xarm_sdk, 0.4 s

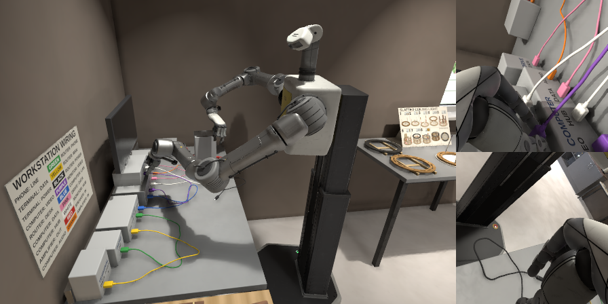R 439 -284 218, 14 15 -98, -73 68 0, 17, tips 15 27 134, 16 74 135, 7 47 80, -11 44 71. L 775 -56 122, 53 11 -84, -20 98 0, 3, tips 17 -38 133, 17 -66 136, 7 -48 68, -11 -46 60. Base. Camera 299 1075 776, 5 -91 -42, -100 -7 1
right.set_servo_cartesian([439.1, -284.5, 217.5, 179.8, 11.8, -132.9])
right.set_gripper_position(138)
right.move_thumb(14.8, 27.5, 134.3)
right.move_index(16.4, 74.3, 135.5)
right.move_middle(6.7, 46.8, 79.8)
right.move_ring(-10.9, 43.8, 71.3)
left.set_servo_cartesian([774.7, -55.8, 121.6, -179.8, 33.0, -168.4])
left.set_gripper_position(25)
left.move_thumb(16.5, -37.8, 133.4)
left.move_index(16.7, -66.0, 135.7)
left.move_middle(6.7, -48.2, 68.2)
left.move_ring(-10.8, -46.2, 60.2)
base.move(0.0, 0.0, 0.0)

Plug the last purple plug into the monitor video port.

right.set_servo_cartesian([439.3, -284.4, 217.4, 179.8, 11.8, -132.9])
right.set_gripper_position(140)
right.move_thumb(14.6, 27.5, 134.3)
right.move_index(16.1, 74.6, 135.4)
right.move_middle(6.5, 47.0, 80.1)
right.move_ring(-10.9, 44.1, 70.5)
left.set_servo_cartesian([774.3, -55.7, 121.1, -179.8, 33.0, -168.5])
left.set_gripper_position(47)
left.move_thumb(16.2, -35.7, 133.0)
left.move_index(16.6, -68.2, 135.9)
left.move_middle(6.6, -47.8, 68.6)
left.move_ring(-10.7, -45.4, 60.8)
